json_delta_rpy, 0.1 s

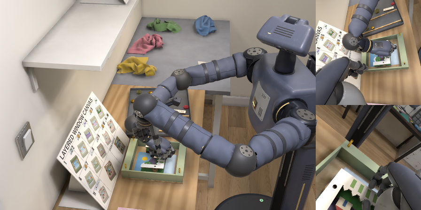R 508 -12 50, -3 0 -100, -97 22 3, 13, tips 17 27 107, 17 65 108, 7 45 63, -10 43 56, -22 42 51. L 561 187 311, -17 20 -97, -19 95 23, 96, tips 15 12 123, 21 -106 124, 4 -106 125, -13 -107 122, -28 -104 102. Base. Camera 653 1139 1165, -9 -81 -59, -99 13 -2

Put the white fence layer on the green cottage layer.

{"right": {"position": {"x": -0.4, "y": 0.3, "z": -3.2}, "grip": 0.00}}
